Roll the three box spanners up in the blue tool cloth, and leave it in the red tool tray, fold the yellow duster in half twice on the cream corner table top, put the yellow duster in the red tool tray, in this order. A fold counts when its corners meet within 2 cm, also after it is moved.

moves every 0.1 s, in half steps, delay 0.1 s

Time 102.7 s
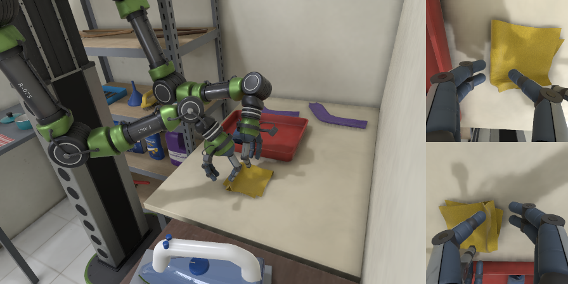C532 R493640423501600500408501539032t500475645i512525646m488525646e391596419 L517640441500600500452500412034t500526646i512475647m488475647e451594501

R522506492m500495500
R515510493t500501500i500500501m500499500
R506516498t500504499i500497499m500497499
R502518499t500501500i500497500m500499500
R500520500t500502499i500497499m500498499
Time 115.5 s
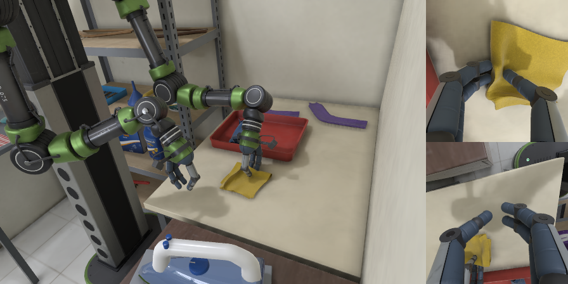C532 R465634410500600500420500560013t500484646i512515647m488515647e367597417 L516650439500600500446500416015t500518644i512485647m488485647e452593500

L493508495i500506500m500505500
L493508495i500506499m500505500
L492508496i500506500m500505500
L492506496i500506500m500506500
L493504498i500506500m500506500
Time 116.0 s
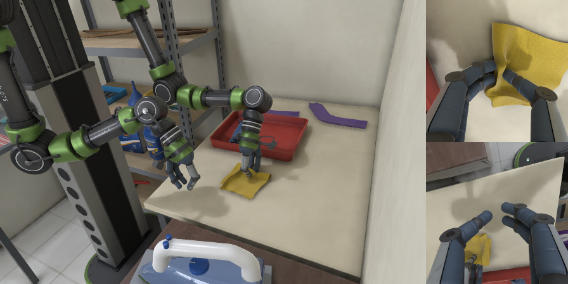C532 R465634410500600500420500560013t500484646i512515647m488515647e367597417 L516650438500600500447500415009t500517644i512491647m488491647e452593499

L494502499i500507499m500506499
Li500507499m500507499
L496502501t500498500i500504498m500503498
L496502501t500494499i500506497m500505498
Lt500491497i500507496m500506496
Lm500506497
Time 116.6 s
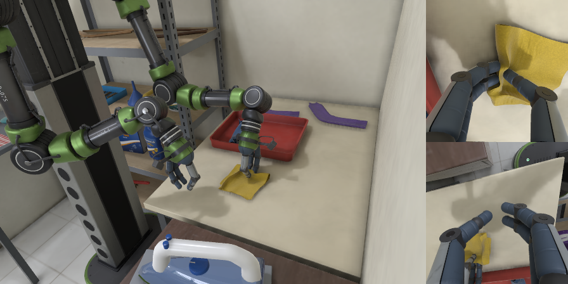C532 R465634410500600500420500560013t500484646i512515647m488515647e367597417 L516649438500600500447500415002t500517644i512498646m488498646e452594499

hold
Lt500494498
Lt500495499i500505498m500505498
L496498501t500496499m500504499
L496494501i500504498m500503499
L497484503t500497500
L500472503i500503499
L504456507500496500500
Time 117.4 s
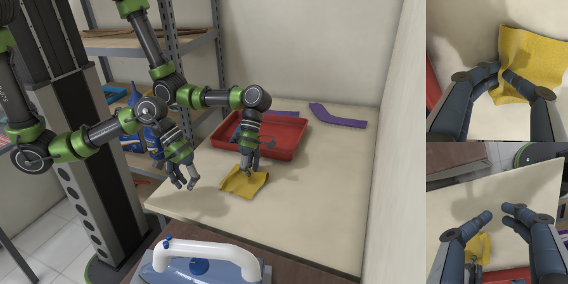C532 R465634410500600500420500560013t500484646i512515647m488515647e367597417 L515648438500600500447500415001t500516645i512499646m488498646e452594499

L507444515498492501500t500497499
L515440531495490504500
L522440546491490505500
L534448563488494507500
L538458575484496508500m500503499
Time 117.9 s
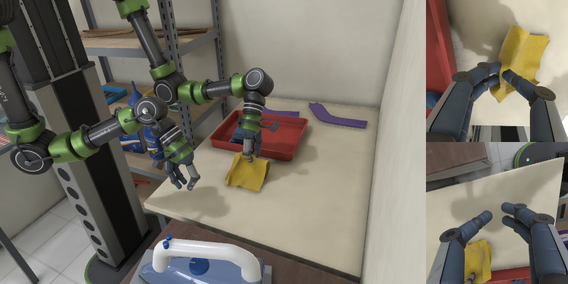C532 R465634410500600500420500560013t500484646i512515647m488515647e367597417 L518636444498600497452496413001t500516645i512498646m488498646e452594501

L544472583482498510500
L545486587482496510500
L545496587484496508500
L545504587487496506500
L543512581491494502500
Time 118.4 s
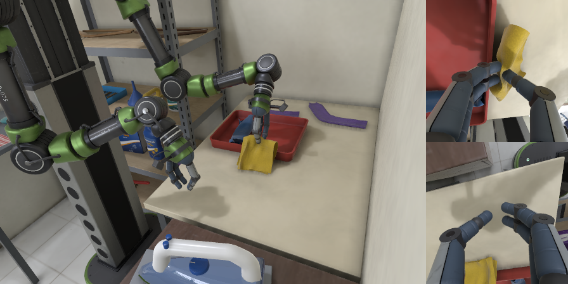C532 R465634410500600500420500560013t500484646i512515647m488515647e367597417 L528632462492598483455481413001t500516645i512499646m488498646e457593506

L541522578494494499500
L537528573497494497500
L537530570500494497500
L536534566
L534536563503498497500
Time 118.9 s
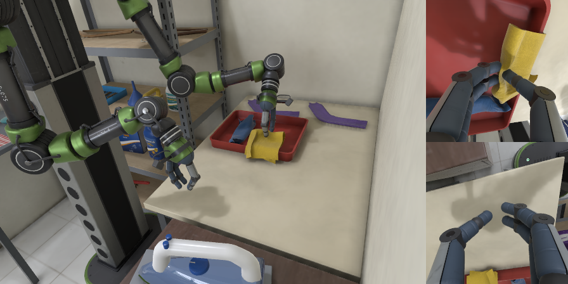C532 R465634410500600500420500560013t500484646i512515647m488515647e367597417 L537637478493598479458478412001t500516645i512499646m488498646e462592511

L531536560
L528536557503500497500
L526532551503500500500
L523526543
L517520533
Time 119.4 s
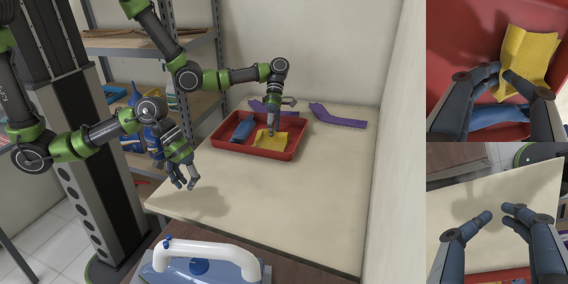C532 R465634410500600500420500560013t500484646i512515647m488515647e367597417 L544646491493598481459479411001t500516645i512499646m488498646e468589515

L512512524500502500500
L506506513t500498500i500499500m500499500
Lt500499500i500492500m500492500
Li500487500m500488500
Lt500500501i500488500m500488500
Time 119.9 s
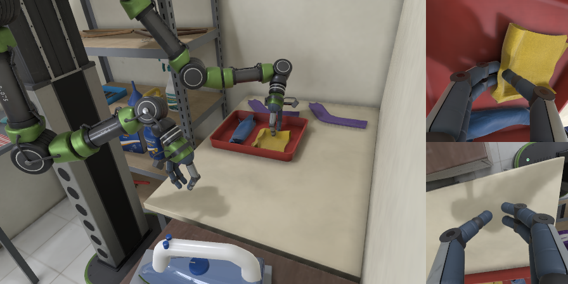C532 R465634410500600500420500560013t500484646i512515647m488515647e367597417 L547648495493598481458479412004t500516645i512495646m488495646e472587516

Lm500492501
hold
L497496500502500499500m500499500
L497494500503498497500
L496484498505496496500
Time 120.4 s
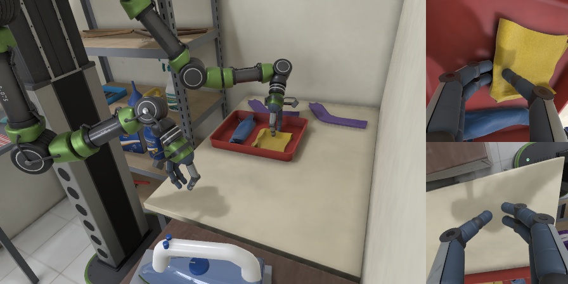C532 R465634410500600500420500560013t500484646i512515647m488515647e367597417 L547648495493598481458480411014t500516646i512485646m488485647e472587516

L496474498509494495500
L496470498511494494500
L496472498509496495500
L496482498505498496500
L499490498
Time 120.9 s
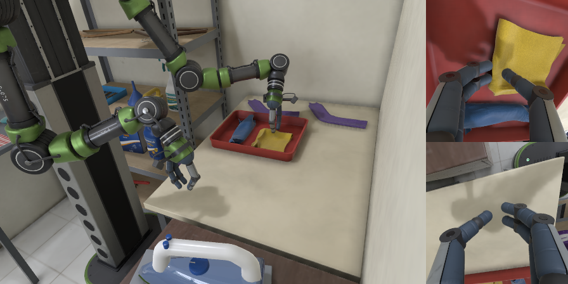C532 R465634410500600500420500560013t500484646i512515647m488515647e367597417 L546643495497599487461487409014t500516646i512485646m488485646e469589515

hold
hold
hold
L497490500503498497500t500504499i500496500m500496500
L495482497505492496500
L490476490507478496500
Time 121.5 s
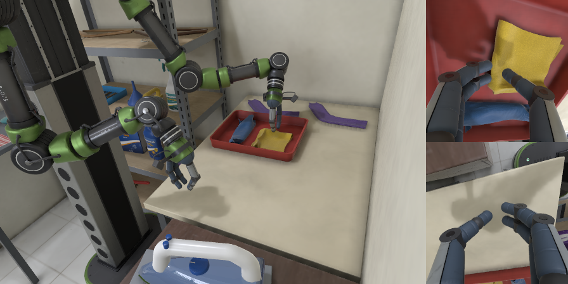C532 R465634410500600500420500560013t500484646i512515647m488515647e367597417 L547642495498599488461488409017t500518646i512483646m488484646e468589515

L480478482509464498500
L471482474508446501500
L465490467505432503500
L461494462504424505500
L460496460504422505500
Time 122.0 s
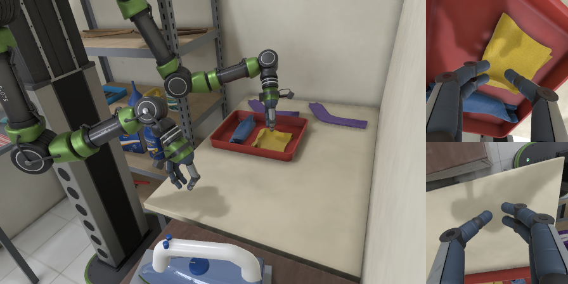C532 R465634410500600500420500560013t500484646i512515647m488515647e367597417 L542638490501600494496494400022t500520645i512481646m488481646e458593513

L459498459504422505500
L460498460503422503500
L460498460504420502500
L460496460504420502500
L460496460503422500500
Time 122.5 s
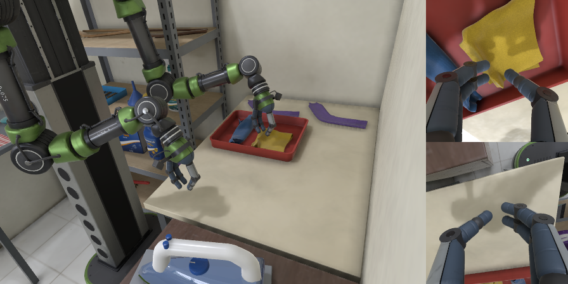C532 R465634410500600500420500560013t500484646i512515647m488515647e367597417 L534638482500600498553498415022t500520645i512481646m488481646e442597512

L462498464503428500500
L470498470502440499500
L478498479502456499500
L487498487500474500500
hold
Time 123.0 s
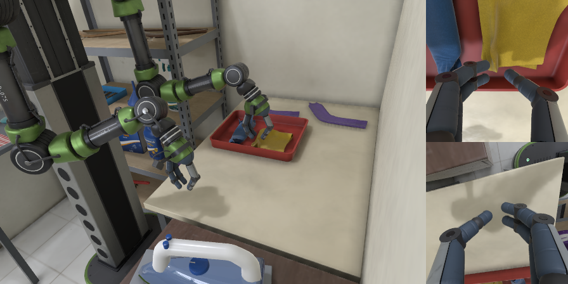C532 R465634410500600500420500560013t500484646i512515647m488515647e367597417 L527638475501600500585499447022t500520645i512481646m488481646e432597513

hold
hold
hold
L497508500
L496516501
L496530501
